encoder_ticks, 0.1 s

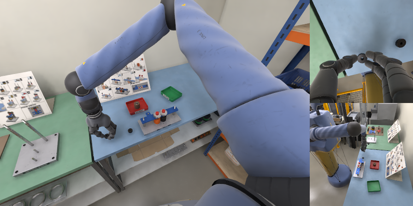R joints 107 7 -115 115 -62 6 -61, 580 116 56, 0 0 -100, -22 -98 0, 20, tips 0 -22 176, 15 21 178, -15 21 178. Torso joints 704. Base. Camera 135 -27 674, 68 -23 -70, -32 -95 0
3266,2123,739,3356,1340,2112,1352,20,0,-22,176,15,21,178,-15,21,178,704,0,0,2048

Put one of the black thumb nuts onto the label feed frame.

3304,2177,727,3397,1350,2132,1196,5,0,-16,174,15,17,176,-15,15,176,704,0,0,2048
